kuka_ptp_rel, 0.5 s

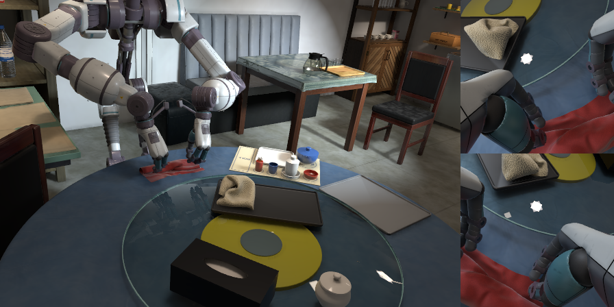R joints 106 38 -107 89 78 -54 58, 747 -114 67, -40 14 -91, 92 6 -39, 3, tips 21 46 153, 30 69 154, 6 69 155. L joints 70 26 -53 91 45 -86 56, 737 32 67, -37 -19 -91, -92 -5 39, 4, tips 22 -45 153, 30 -69 155, 6 -70 154. Torso joints 483. Base. Camera 2048 -608 794, -76 48 -43, 49 86 9

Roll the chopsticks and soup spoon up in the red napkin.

R: PTP_REL {A1 -0.02, A2 0.01, A3 0.02, A4 -0.04, A5 0.03, A6 0.01, A7 -0.05}
R: GRIP(2.8)
L: PTP_REL {A1 -0.85, A2 0.38, A3 -1.57, A4 1.72, A5 -4.78, A6 2.19, A7 0.94}
L: GRIP(0.0)
L: SET_thumb({thumb_x 0.2, thumb_y -4.4, thumb_z 0.1})
L: SET_index({index_x 0.0, index_y 4.2, index_z 0.0})
L: SET_middle({middle_x 0.0, middle_y 4.6, middle_z 0.0})
